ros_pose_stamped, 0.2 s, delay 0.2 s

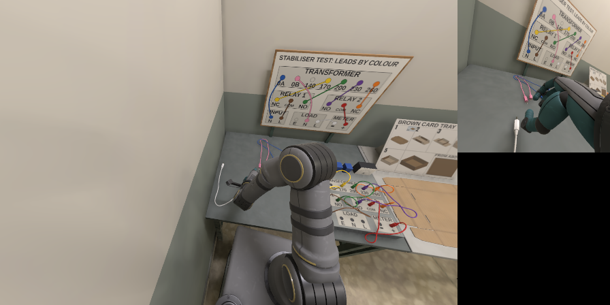R 433 186 96, 49 23 -84, 80 -51 33, 12, tips 14 22 90, 15 57 92, 5 36 62. Base. Camera 14 179 765, 62 17 -77, 26 -97 0
pose: {position: {x: 0.4326, y: 0.1860, z: 0.0956}, orientation: {x: 0.820, y: 0.496, z: 0.284, w: 0.029}}
gripper: {position: 0.0123}
thumb: {thumb_x: 0.0139, thumb_y: 0.0217, thumb_z: 0.0904}
index: {index_x: 0.0148, index_y: 0.0571, index_z: 0.0918}
middle: {middle_x: 0.0055, middle_y: 0.0362, middle_z: 0.0618}
base: {forward: 0.0000, left: 0.0000, turn_left: 0.000}

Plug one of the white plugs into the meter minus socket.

pose: {position: {x: 0.4267, y: 0.1861, z: 0.0802}, orientation: {x: 0.922, y: 0.276, z: 0.269, w: -0.016}}
gripper: {position: 0.0129}
thumb: {thumb_x: 0.0137, thumb_y: 0.0216, thumb_z: 0.0905}
index: {index_x: 0.0153, index_y: 0.0573, index_z: 0.0917}
middle: {middle_x: 0.0055, middle_y: 0.0366, middle_z: 0.0617}
base: {forward: -0.0001, left: 0.0000, turn_left: 0.000}
